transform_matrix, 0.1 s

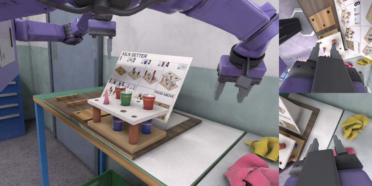R 697 -288 186, 33 45 -83, 80 -60 0, 52. L 414 54 265, 0 -4 -100, 98 -21 1, 40. Base. Camera 246 -637 307, 42 87 -25, 91 -42 6
right matrix: 0.497 0.800 0.335 0.697 0.664 -0.599 0.447 -0.288 0.559 0.000 -0.829 0.186; gripper: 0.052
left matrix: 0.213 0.977 0.003 0.414 0.976 -0.213 -0.038 0.054 -0.037 0.011 -0.999 0.265; gripper: 0.040
base: 0.000 0.000 0.000

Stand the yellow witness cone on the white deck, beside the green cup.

right matrix: 0.497 0.800 0.335 0.697 0.664 -0.600 0.447 -0.288 0.559 0.000 -0.829 0.186
left matrix: 0.127 0.992 0.001 0.420 0.990 -0.127 -0.057 0.121 -0.056 0.009 -0.998 0.259
